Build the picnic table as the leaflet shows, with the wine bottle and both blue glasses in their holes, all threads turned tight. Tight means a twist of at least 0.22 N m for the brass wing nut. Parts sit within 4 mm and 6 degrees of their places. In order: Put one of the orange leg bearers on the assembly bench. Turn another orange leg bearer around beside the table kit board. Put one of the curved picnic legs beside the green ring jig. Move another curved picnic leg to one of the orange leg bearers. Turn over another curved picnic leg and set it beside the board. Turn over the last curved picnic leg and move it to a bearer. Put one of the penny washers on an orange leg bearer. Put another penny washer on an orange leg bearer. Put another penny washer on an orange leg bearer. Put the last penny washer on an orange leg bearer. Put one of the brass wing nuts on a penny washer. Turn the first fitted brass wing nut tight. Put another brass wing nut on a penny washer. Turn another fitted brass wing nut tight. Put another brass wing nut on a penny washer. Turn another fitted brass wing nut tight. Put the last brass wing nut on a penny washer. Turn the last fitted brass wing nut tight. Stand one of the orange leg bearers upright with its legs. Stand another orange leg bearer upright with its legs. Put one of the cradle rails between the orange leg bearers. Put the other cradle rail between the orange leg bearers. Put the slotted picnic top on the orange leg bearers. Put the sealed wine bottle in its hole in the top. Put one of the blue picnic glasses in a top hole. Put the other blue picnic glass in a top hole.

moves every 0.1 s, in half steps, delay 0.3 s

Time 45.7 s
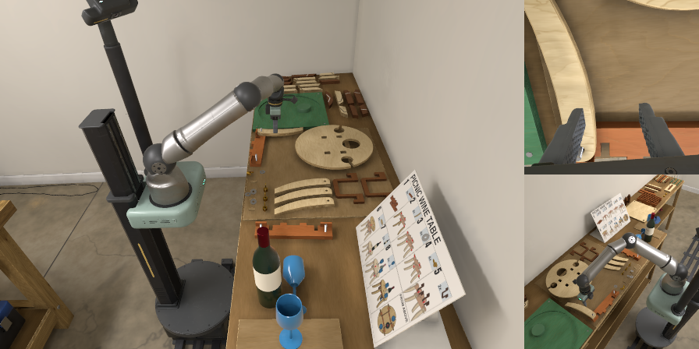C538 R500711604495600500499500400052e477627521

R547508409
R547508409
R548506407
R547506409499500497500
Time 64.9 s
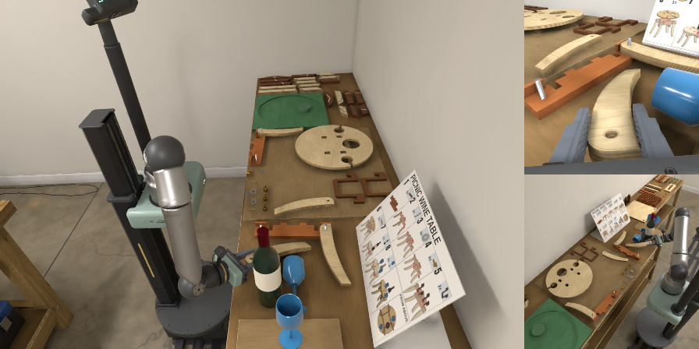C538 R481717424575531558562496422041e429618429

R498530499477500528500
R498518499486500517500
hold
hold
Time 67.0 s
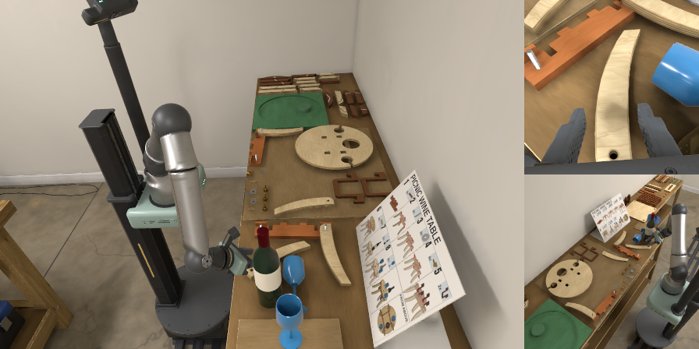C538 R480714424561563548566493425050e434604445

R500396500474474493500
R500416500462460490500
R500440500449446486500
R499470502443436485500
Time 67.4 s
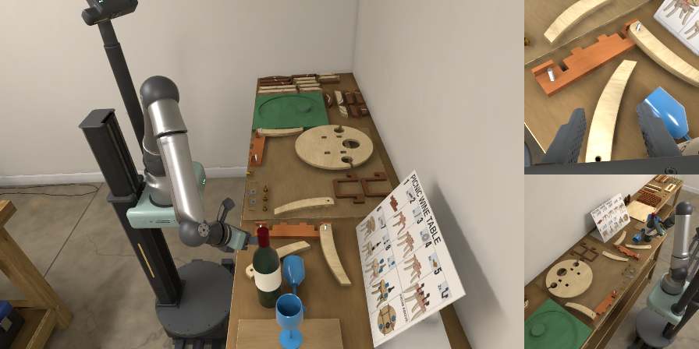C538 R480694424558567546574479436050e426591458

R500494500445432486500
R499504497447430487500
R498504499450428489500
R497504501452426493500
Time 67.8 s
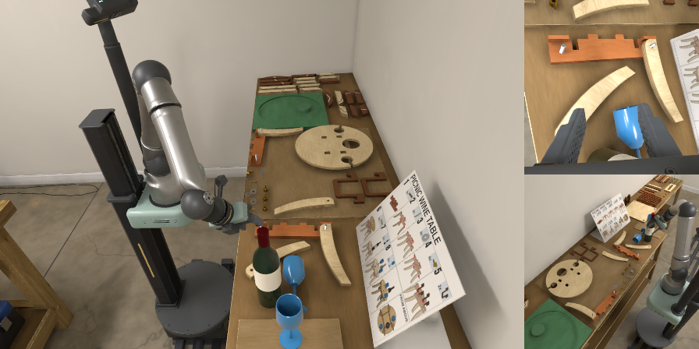C538 R479680424547579539588454488050e420584469

R498504499454424494500
R498502499457422496500
R498502499461420498500
R498502499464418501500
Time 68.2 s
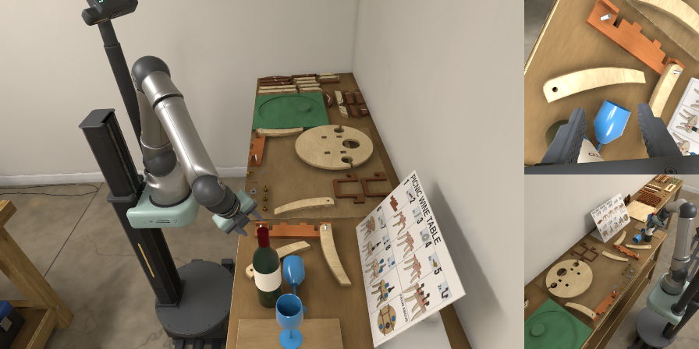C538 R479681423534589529572455553050e419583473

R497502498465418503500
R498508499468416506500
R498520499473418509500
R499554497477428509500
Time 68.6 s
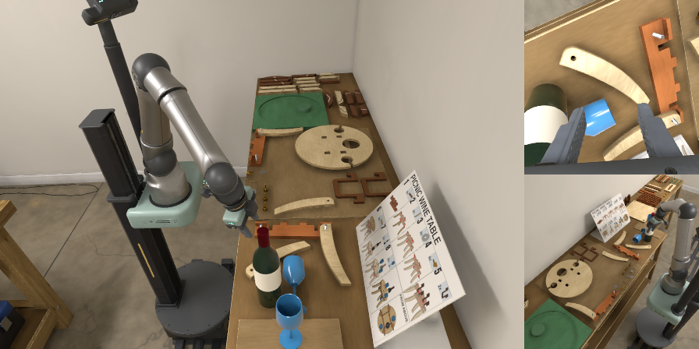C538 R478682423522596520530474592050e419582475

R498588499483440508500
R500606500488452507500
R498608499491464506500
R498608499491470506500
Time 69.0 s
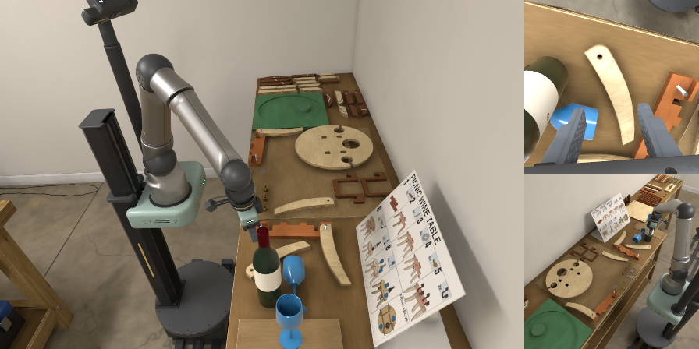C538 R478690423507600507466496594050e421583475

R500602500494472506500
R500562500496482502500
hold
hold
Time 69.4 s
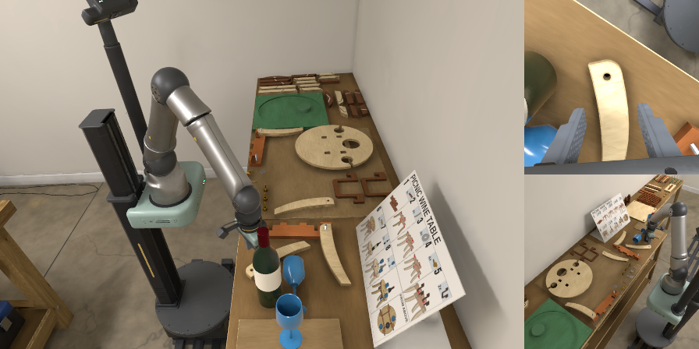C538 R478715423501600501441499581050e432589467

hold
R500500500
hold
R501512498
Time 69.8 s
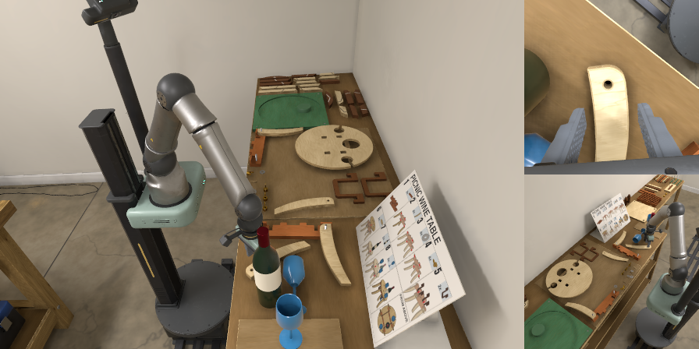C538 R478720423500600500437500578050e435593464

R503534499
R503546499
R500542500
R500530500500498500500
R500520500
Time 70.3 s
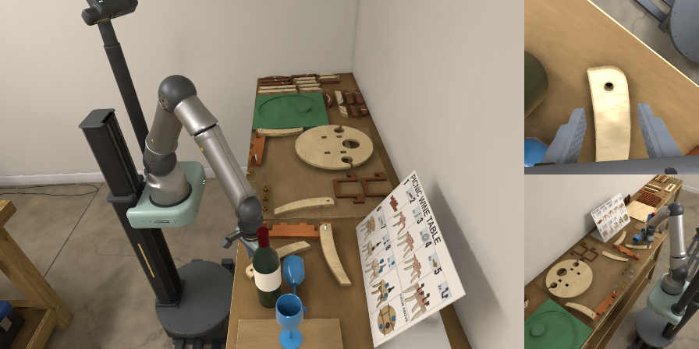C538 R478721422500600500437500578050e437594463

R500512500
hold
hold
hold
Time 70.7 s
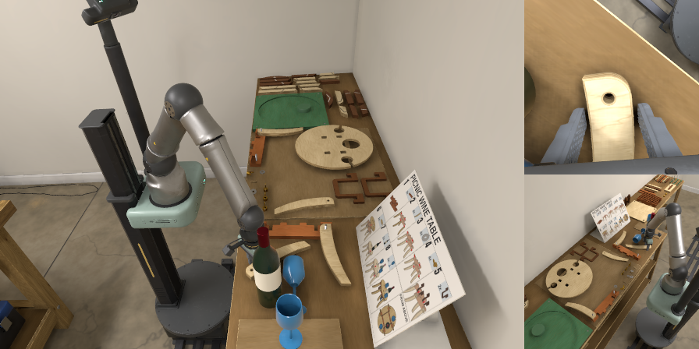C538 R478730422500600500436500577050e440598459

R500500500500500500460
R500500500500500500460
R500500500500500500460
R500500500500500500490
R500500500500500500490
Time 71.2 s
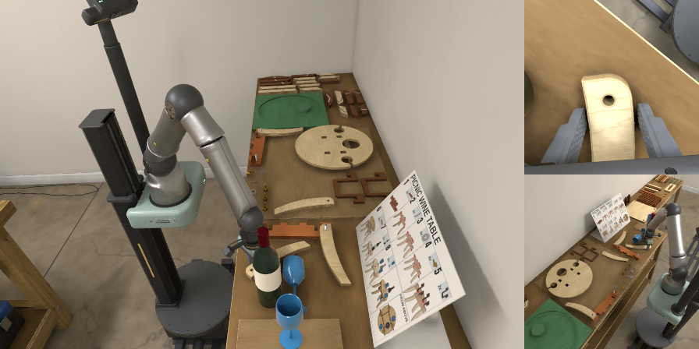C538 R478731422500600500436500577042e441598459

R500500500500500500490
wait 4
R500468500
R500436500
R500424500
R502428504500502500500
R502444527500506500500
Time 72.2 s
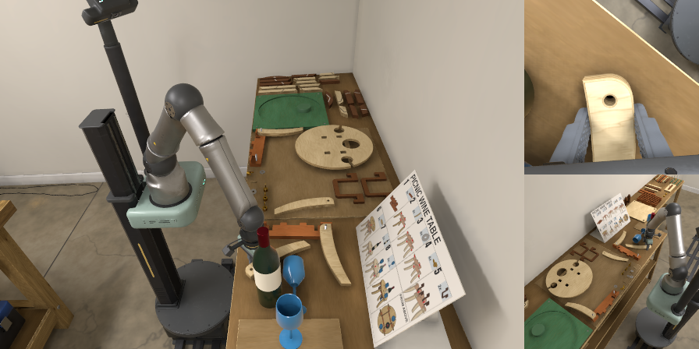C538 R478730422500600500436500577040e439597460

R500464555500510500500
R502484582501512503500
R503496602501516503500
R503500609500518500500
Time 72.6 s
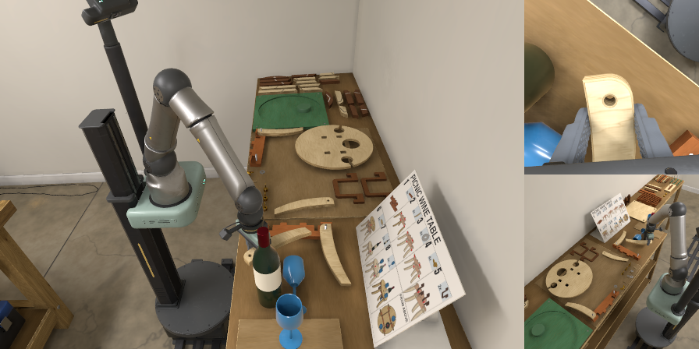C538 R478713425500600500438500578040e432589468

R503500609500518500500
R503502609502518501500
R505502608502518501500
R503502609502518501500
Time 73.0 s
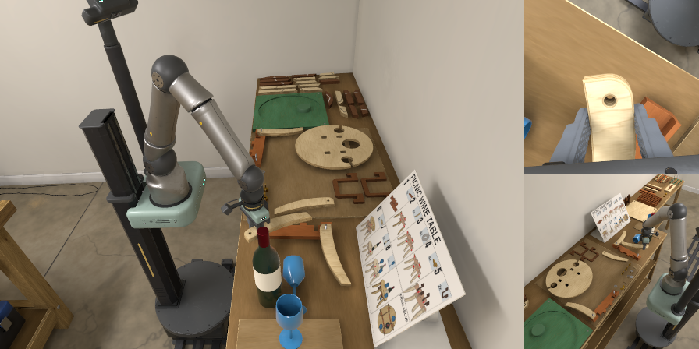C538 R479711443499600499446500584040e430585480

R503502609500518500500
R505500608500518500500
R505500608502518501500
R503502609502518501500
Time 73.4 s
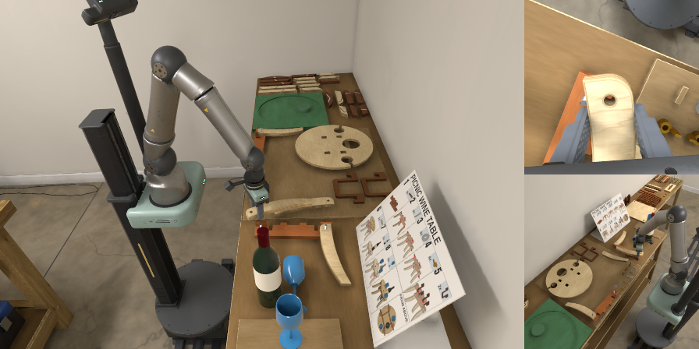C538 R479712467498600499458500591040e428582490

R503502609500518500500
R503500609500518500500
R505502608503518499500
R505502608503518499500
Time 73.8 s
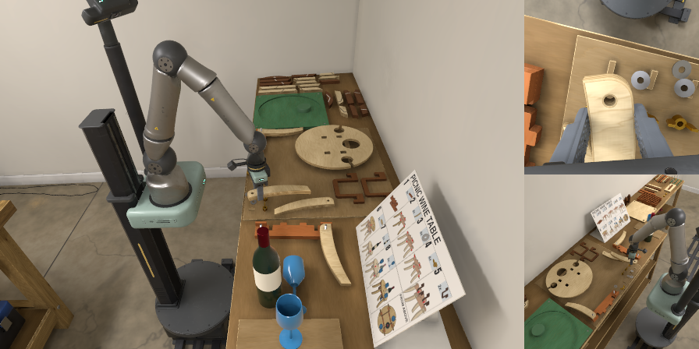C538 R480712494497600499473500596040e427581498

R503502609500518500500
R502502608500518500500
R505500608500518500500
R505500608502518501500
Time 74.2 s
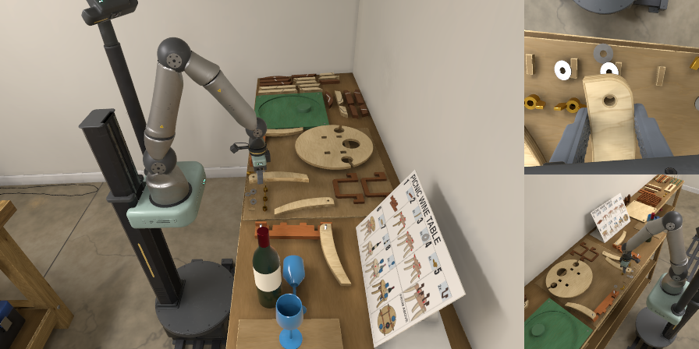C538 R481712518497600500487499599040e429582507

R503502609502518501500
R502502608500518500500
R503500602500516500500
R503500562500510500500
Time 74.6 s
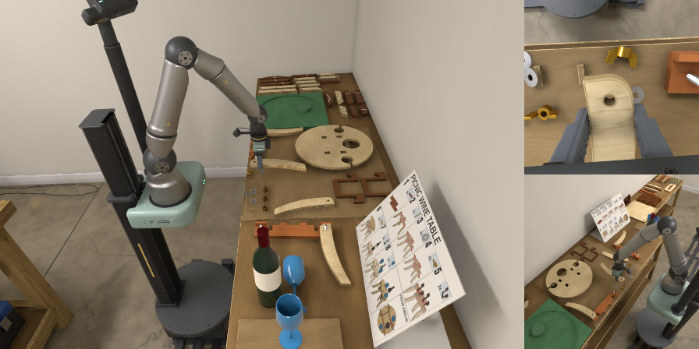C538 R481713542496600500501500600040e432584517

R501500517
hold
hold
R500500500
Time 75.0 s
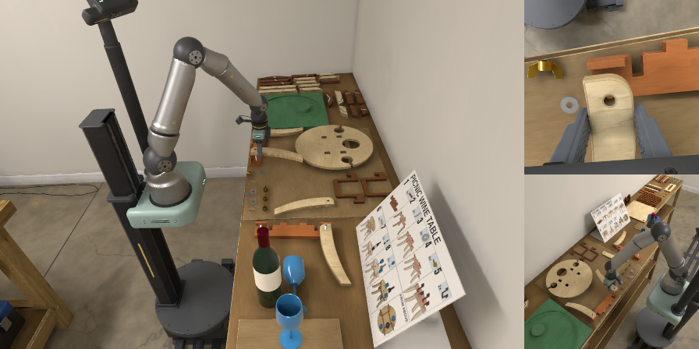C538 R481713563495600500512501599040e435588526

hold
R500502500
R503506499498498499500
R503506499
R501504498
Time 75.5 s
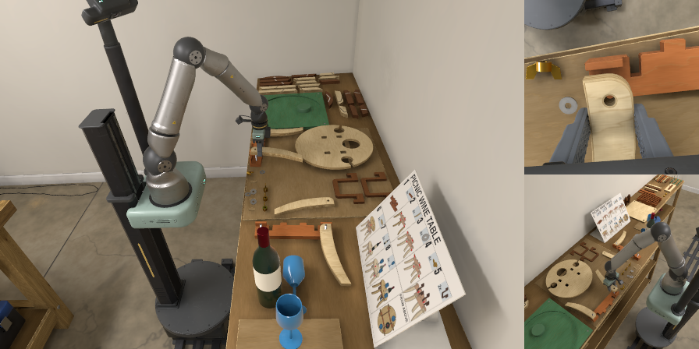C538 R481713562495600500512500599040e435588526

R500506500
R500508500
R500508500
R498508499
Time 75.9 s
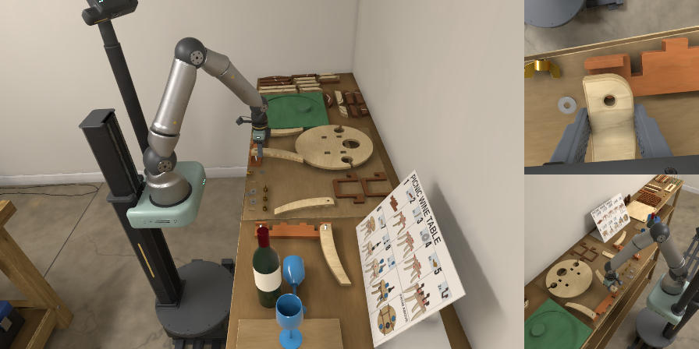C538 R482714562496600500511501599040e435588527

R500510500
R502510501
R503510499
R501510498
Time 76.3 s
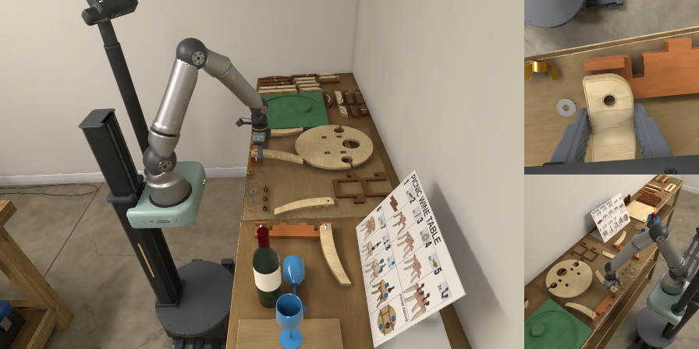C538 R481716562496600500511501599040e436589527

R500510500
R499510502
R500510500
R500508500
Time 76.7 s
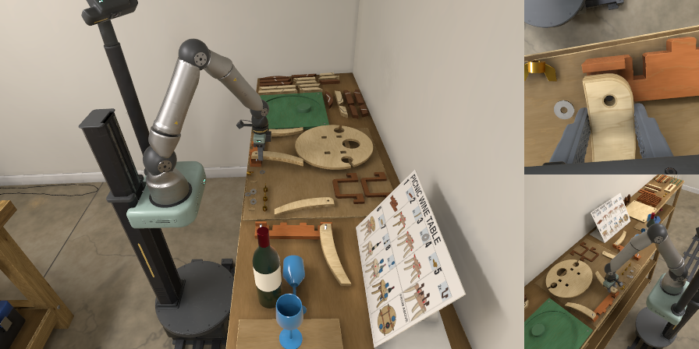C538 R482719562496600500511501599040e438590528

R498508499
R497510501
R500510500
R500510500
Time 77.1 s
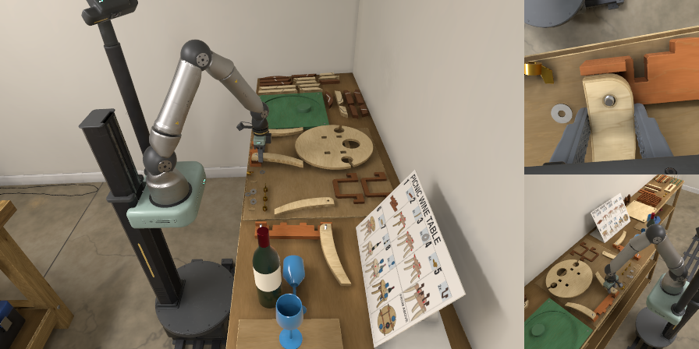C538 R482721562496600500511501599040e439591529

R500508500
R500502500501500503500
R498500499501502506500
R500500500500504507500
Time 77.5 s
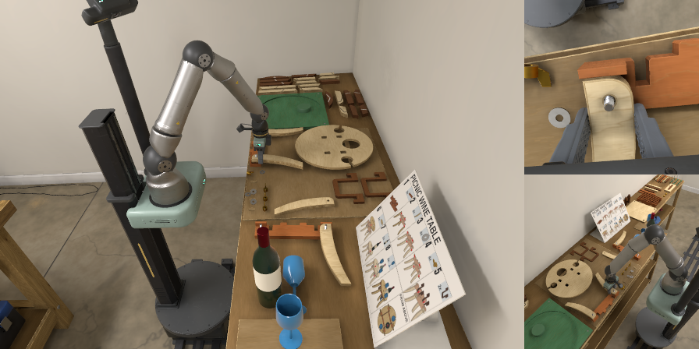C538 R481723562496600500511501599040e440592530

R500500500
hold
R500498500500500500500
hold
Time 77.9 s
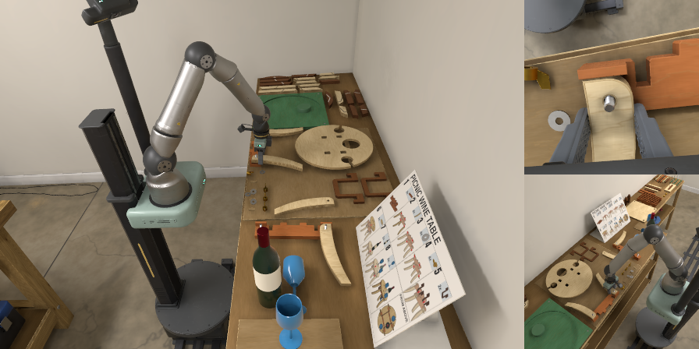C538 R481724562492600500513501599040e442593530

R500500500
hold
hold
R499500497
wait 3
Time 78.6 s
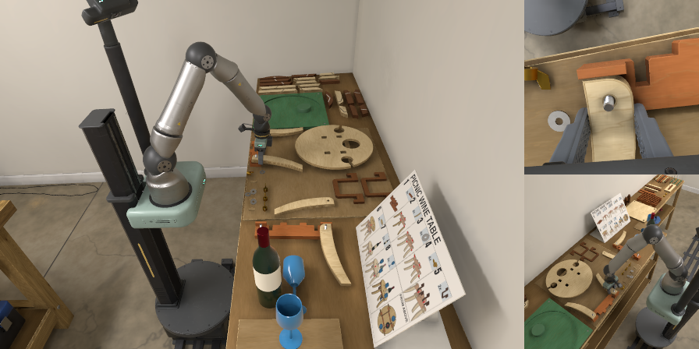C538 R481724562491600500513501599040e442593530

R500500500500500500512
hold
hold
hold
hold
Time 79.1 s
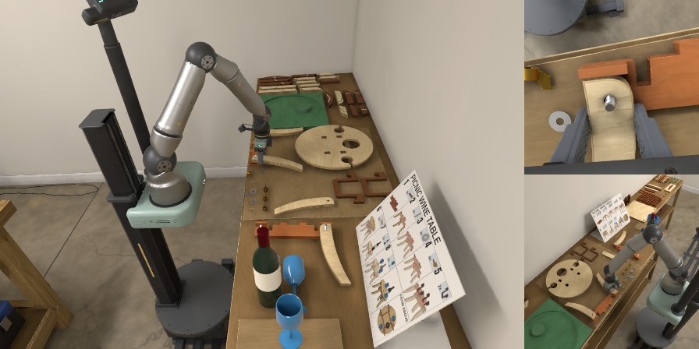C538 R481724562491600500513501599048e442593529

hold
R503460499
R509422497500504500500
R523430479500526500500
R538464460497550501500
R550488441497570501500
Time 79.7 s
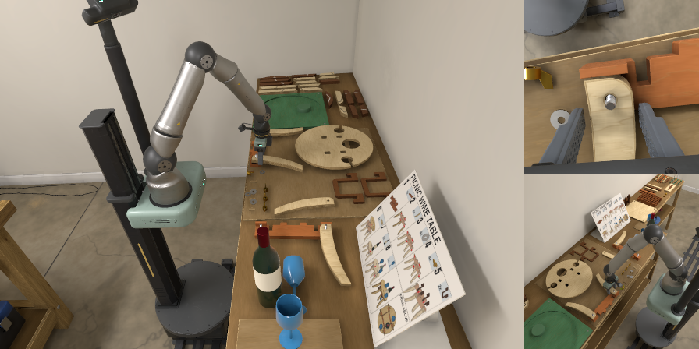C538 R482721562491600500513501599052e441592528

R556500431496584500500
R561506427496590500500
R561508427496590500500
R560508425496590500500
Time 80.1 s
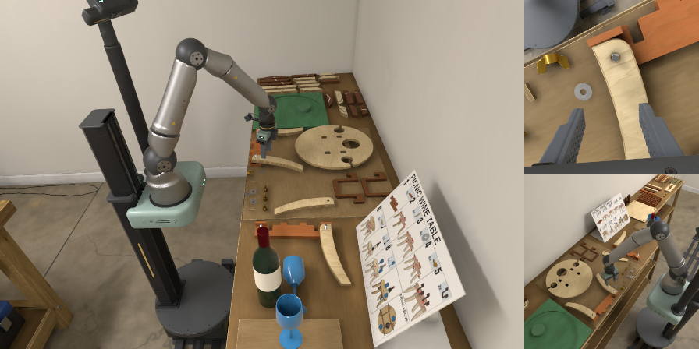C538 R487711556491600501539502592052e437588523

R559508426496590500500
R559506426496590500500
R559506426496588500500
R559506426496588500500
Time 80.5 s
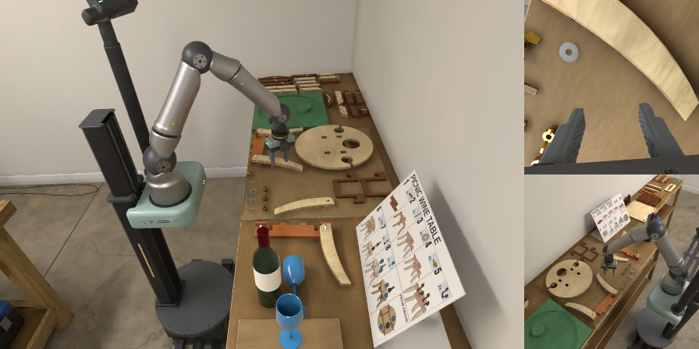C538 R502712538493600504592505539052e442591522

R559506426496590500500
R559506426496590500500
R559508426494588498500
R559508426494588498500
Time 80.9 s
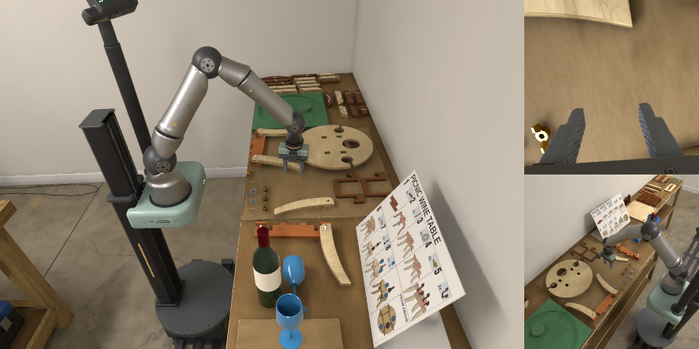C538 R516713521496600504596505471052e450596522

R559506426496590500500
R560506425496590500500
R554506430497584498500
R533504460497550498500
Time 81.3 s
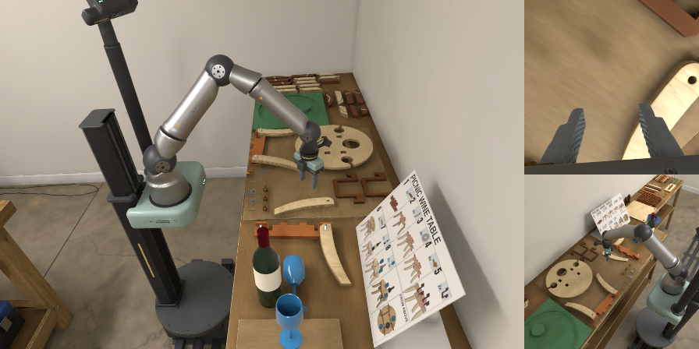C538 R527715507498600503562503422052e459604523

R511502486498516499500
hold
hold
hold
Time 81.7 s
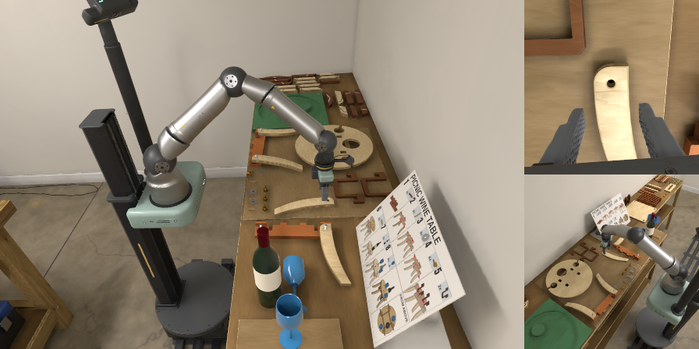C538 R540716492500600500503500400052e468613523

hold
R499498502
hold
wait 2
R500522500500502500497
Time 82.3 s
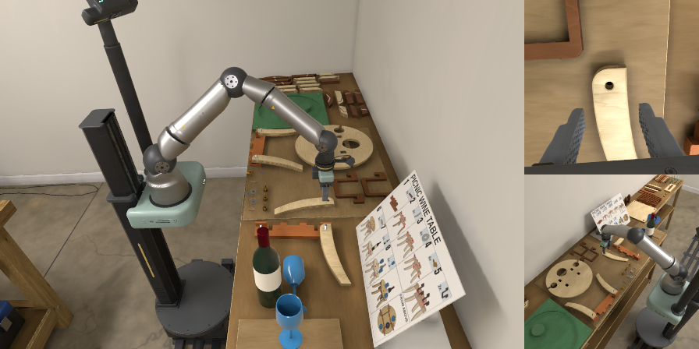C538 R540716492500600500501500400052e468613523

R499544502
R499548502
R498536499
R500524500
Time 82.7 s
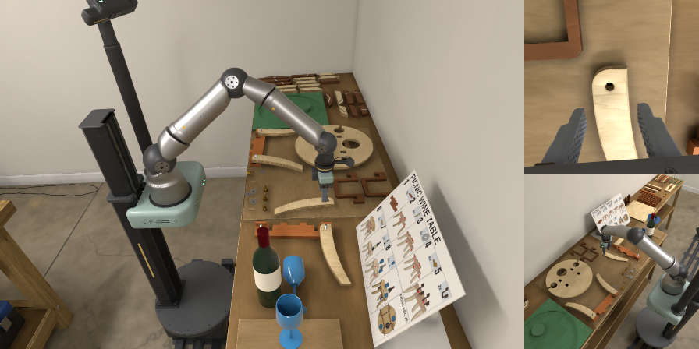C538 R540719492500600500500500400049e468614523

R500518500
hold
R500502500
hold
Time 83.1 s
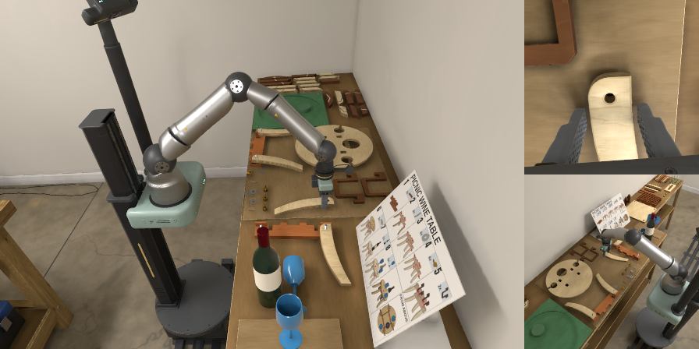C538 R540727492500600500500500400049e471618523

hold
R500500500500500500493
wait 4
R500500500500500500493
hold
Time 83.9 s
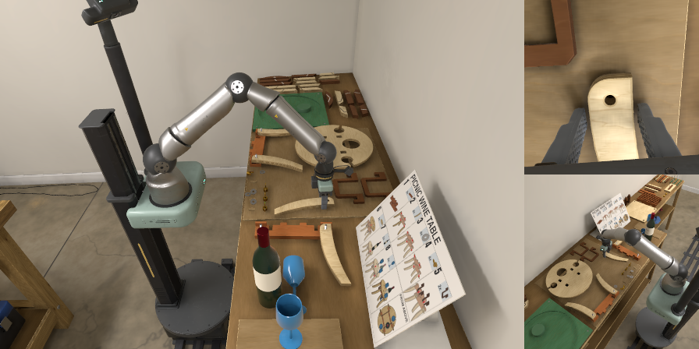C538 R540727492500600500500500400047e471618523

hold
hold
R500500500500500500493
R500500500500500500504
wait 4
R500464500
R499430502499498497500
R494418513501488479500
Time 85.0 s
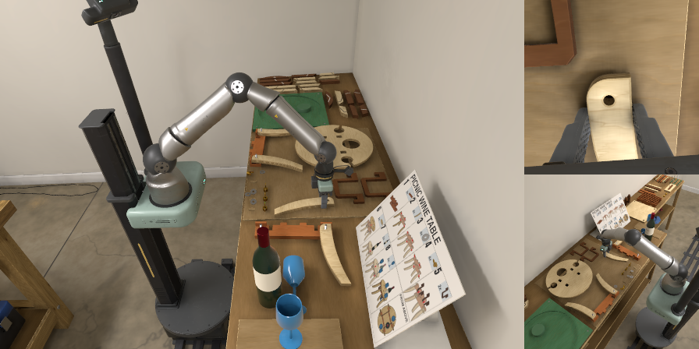C538 R540727492500600500500500400040e471619523

R492422528504478460500
R490414538506470447500
R489412543508468443500
R491426537510472452500
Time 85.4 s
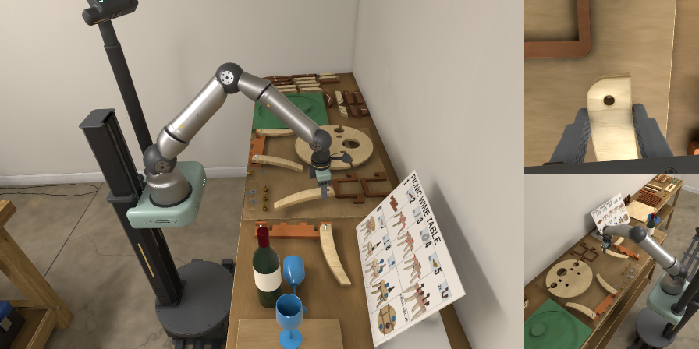C538 R540713494511599501506500400040e464610523

R493440529510476459500
R496448528512478463500
R494454527514480464500
R497458527513480465500
